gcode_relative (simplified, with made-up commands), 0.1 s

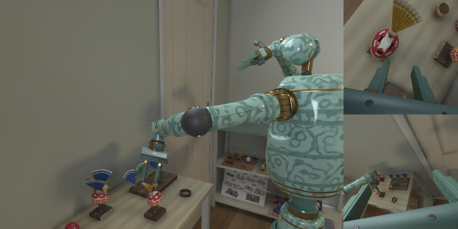R 421 -89 570, 52 75 -41, 67 -66 -34, 110. L 364 572 126, -16 40 -90, 73 66 17, 38. Base. Camera -371 1037 585, 76 -61 -22, -62 -78 -1

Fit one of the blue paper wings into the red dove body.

T2 G91 G1 X18.1 Y-3.5 Z-1.7 A-2.6 B-3.9 C8.6 S43.5
